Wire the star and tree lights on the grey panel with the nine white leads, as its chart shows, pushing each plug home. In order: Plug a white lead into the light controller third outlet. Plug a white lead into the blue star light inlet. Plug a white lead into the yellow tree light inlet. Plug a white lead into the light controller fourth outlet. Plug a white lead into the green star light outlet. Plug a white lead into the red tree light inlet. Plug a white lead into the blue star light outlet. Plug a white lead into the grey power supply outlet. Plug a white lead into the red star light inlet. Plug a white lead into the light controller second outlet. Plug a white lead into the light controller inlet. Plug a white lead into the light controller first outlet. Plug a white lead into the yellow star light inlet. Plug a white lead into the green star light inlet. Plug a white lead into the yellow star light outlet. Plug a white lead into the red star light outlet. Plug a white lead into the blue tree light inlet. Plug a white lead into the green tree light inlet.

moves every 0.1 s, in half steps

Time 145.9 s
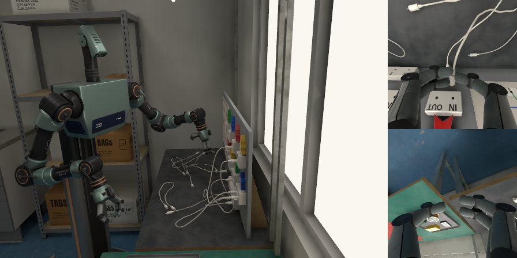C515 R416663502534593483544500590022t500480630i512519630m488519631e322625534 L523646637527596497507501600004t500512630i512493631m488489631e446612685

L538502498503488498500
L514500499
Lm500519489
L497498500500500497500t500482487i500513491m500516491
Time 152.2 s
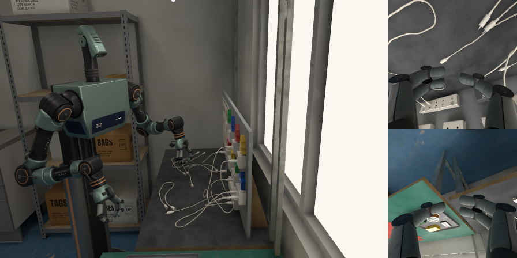C515 R416663502534593483544500590022t500480630i512519630m488519631e322625534 L486657623522596484560500580023t500520629i512481630m488481630e422618689

L436550462501568502500
L454560457501570502500
L482566454501568502500
L531556465501562502500
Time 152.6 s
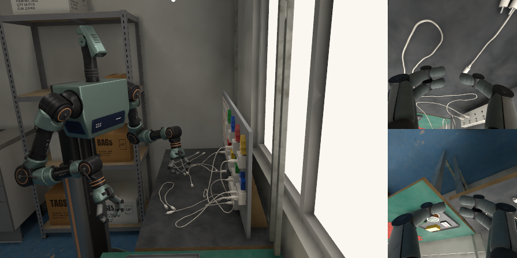C515 R415663502534593483544500590022t500480630i512519630m488519631e322625534 L479669614511596476590500543023t500520629i512481630m488481630e409626677

L569542480501556502500
L580528492500544500500
L562516497500530500500
L533504501
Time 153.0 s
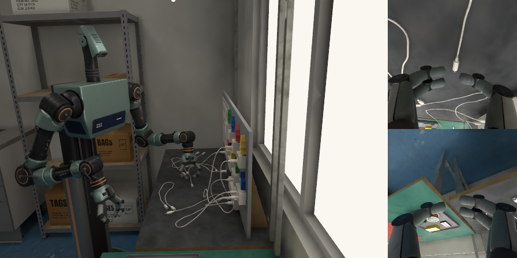C515 R416663502534593484544500590022t500480630i512519630m488519631e322625534 L493675612503597474599501516023t500520629i512481630m488481630e423629669

hold
L498498501
hold
hold
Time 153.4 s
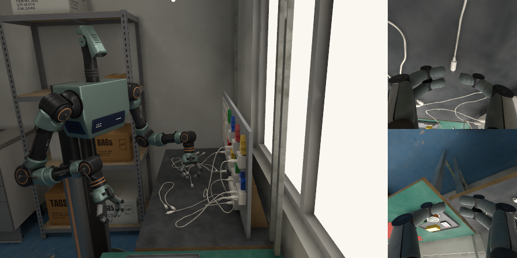C515 R416663502534593484544500590022t500480630i512519630m488519631e322625534 L493675612504597475599500516023t500520629i512481630m488481630e424629668

hold
hold
L498518501499504498500
L500538500499508498500
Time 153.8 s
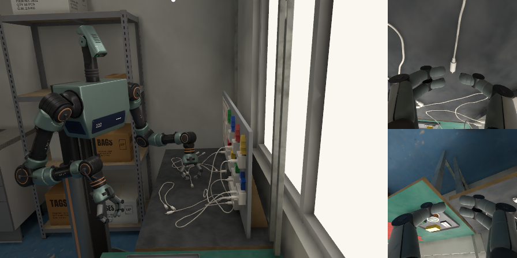C515 R416663502534593484544500590022t500480630i512519630m488519631e322625534 L493677613504597474599500514023t500520629i512481630m488481630e424629668

L500548500
L500542500
L498530501
L498518501
